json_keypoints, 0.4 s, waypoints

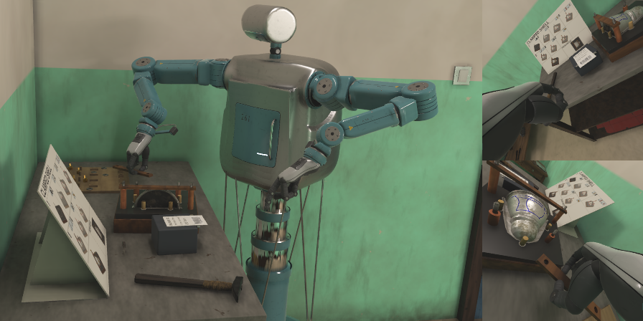R 426 -249 937, 1 -1 -100, 97 25 0, 5, tips 18 31 107, 18 61 109, 5 40 64. L 379 359 988, 0 0 -100, -95 30 0, 0, tips 33 -78 95, 29 -110 121, 5 -40 64. Base. Camera 1661 1331 1535, -72 -65 -26, -68 73 6
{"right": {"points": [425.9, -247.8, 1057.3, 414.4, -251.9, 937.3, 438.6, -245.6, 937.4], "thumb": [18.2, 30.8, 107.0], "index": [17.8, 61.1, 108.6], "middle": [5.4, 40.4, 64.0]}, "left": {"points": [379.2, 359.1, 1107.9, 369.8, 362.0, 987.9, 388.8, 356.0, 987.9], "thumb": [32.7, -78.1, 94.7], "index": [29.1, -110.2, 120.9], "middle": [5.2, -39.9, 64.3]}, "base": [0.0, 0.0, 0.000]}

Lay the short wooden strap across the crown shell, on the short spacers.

{"right": {"points": [433.9, -145.1, 1086.6, 426.8, -151.5, 966.5, 442.0, -138.5, 966.6], "thumb": [18.9, 40.0, 102.3], "index": [20.3, 49.7, 103.0], "middle": [5.4, 40.3, 64.0]}, "left": {"points": [379.1, 359.3, 1107.9, 369.8, 362.1, 987.9, 388.8, 356.1, 988.0], "thumb": [32.7, -78.1, 94.6], "index": [29.1, -110.0, 121.0], "middle": [5.2, -39.9, 64.2]}}
